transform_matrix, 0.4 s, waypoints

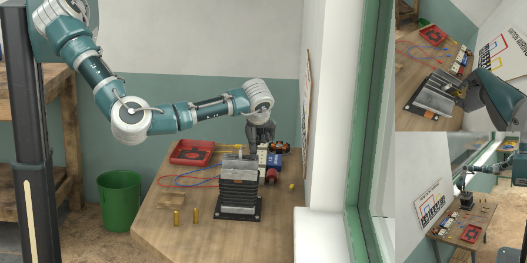R 576 -140 180, 0 -1 -100, 18 98 -1, 9, tips 15 30 124, 15 65 126, 7 42 70, -10 40 64, -21 39 57. Base. Camera 475 -1678 829, -3 93 -36, 100 4 0
matrix: -0.984 0.181 0.003 0.576 0.181 0.983 -0.009 -0.140 -0.005 -0.008 -1.000 0.180; gripper: 0.009; thumb: 0.015 0.030 0.124; index: 0.015 0.065 0.126; middle: 0.007 0.042 0.070; ring: -0.010 0.040 0.064; little: -0.021 0.039 0.057
base: 0.000 0.000 0.000

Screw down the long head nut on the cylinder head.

matrix: -0.921 -0.390 0.005 0.576 -0.390 0.921 0.005 -0.138 -0.007 0.002 -1.000 0.181; index: 0.015 0.064 0.126; middle: 0.007 0.043 0.073; ring: -0.010 0.041 0.066; little: -0.021 0.039 0.059
